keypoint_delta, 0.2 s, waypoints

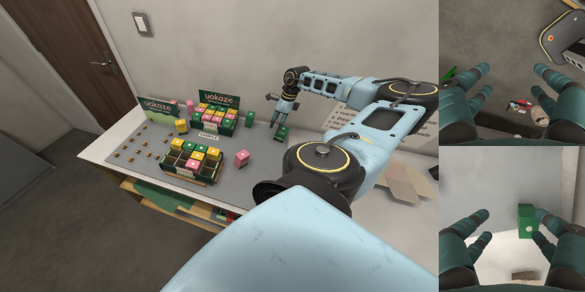R 283 470 540, -1 100 -1, 52 1 85, 59, tips 19 -38 131, 19 38 131, -19 38 131, -19 -38 131. L -524 374 -113, 1 100 1, 100 -1 10, 58, tips 18 37 131, 19 -37 131, -19 -37 131, -19 37 131. Base. Head -46 50. Camera 614, 0 77 64, 100 0 0

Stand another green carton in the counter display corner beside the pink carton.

R546511510500501503503499501t500499501i500500500m500501500r500500500 L500500500504500501495500500t500500500i500500500m500499500r500500500 B500500500 E500500
